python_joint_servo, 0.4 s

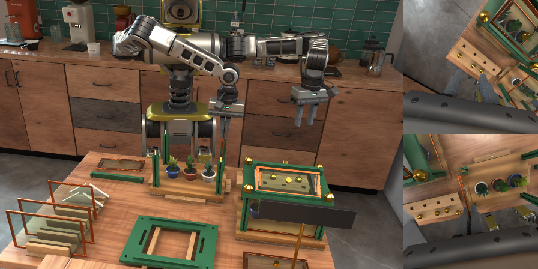R joints 114 -15 -118 75 -56 66 91, 387 131 223, 0 0 -100, -24 -97 0, 4. L joints 120 71 -116 99 -80 91 37, 419 391 281, 0 0 -100, 20 -98 0, 36. Torso joints 478. Base. Camera 1379 -76 735, -88 12 -46, 11 99 5
right.servo_j([1.987, -0.267, -2.056, 1.309, -0.974, 1.159, 1.584])
right.gripper.move(0.004)
left.servo_j([2.093, 1.244, -2.022, 1.730, -1.404, 1.593, 0.647])
left.gripper.move(0.036)
torso.move(0.478)
base.move(0.000, 0.000, 0.000)

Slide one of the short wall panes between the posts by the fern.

right.servo_j([1.813, -0.268, -2.062, 1.289, -1.151, 1.128, 1.642])
right.gripper.move(0.000)
left.servo_j([2.094, 1.243, -2.021, 1.730, -1.403, 1.596, 0.648])
torso.move(0.477)
